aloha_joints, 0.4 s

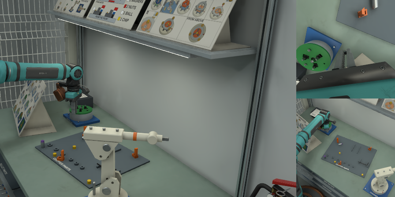R joints 8 8 91 0 81 -121, 732 -93 104, 0 -1 -100, -92 -39 0, 9. Base. Camera -455 -1405 797, 78 54 -33, 58 -81 4
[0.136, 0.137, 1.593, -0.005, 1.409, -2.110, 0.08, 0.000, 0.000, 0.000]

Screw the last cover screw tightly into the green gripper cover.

[0.022, 0.241, 1.463, 0.000, 1.436, -2.835, 0.00, 0.000, 0.000, 0.000]
